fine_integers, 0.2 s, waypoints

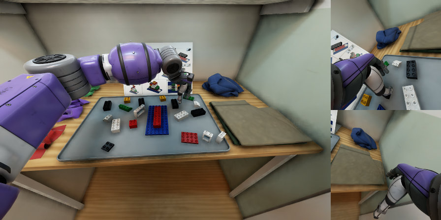R 513 -335 166, 0 0 -100, 99 -14 0, 96, tips 15 -12 123, 21 106 124, 4 106 125, -13 107 122. L 658 108 69, 0 0 -100, -96 28 0, 40, tips 15 -19 124, 24 -74 125, 6 -74 125, -10 -41 66. Base. Head 21 39. Camera 204 30 368, 72 27 -63, 35 -94 0
51291,-33492,16564,23681,20641,28,9600,1495,-1205,12306,2111,10566,12424,395,10633,12532,-1254,10669,12162,65828,10791,6944,18878,-25105,-49,3970,1466,-1903,12406,2384,-7354,12491,639,-7392,12469,-1027,-4051,6576,0,0,0,3604,6877

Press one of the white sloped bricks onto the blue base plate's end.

51305,-33495,16545,23684,20650,40,9600,1492,-1200,12307,2113,10562,12425,393,10631,12533,-1256,10665,12164,68267,7757,6444,22049,-22483,-10,4019,1458,-1913,12406,2384,-7427,12493,637,-7397,12465,-1031,-4089,6553,-3,-3,0,3602,6877
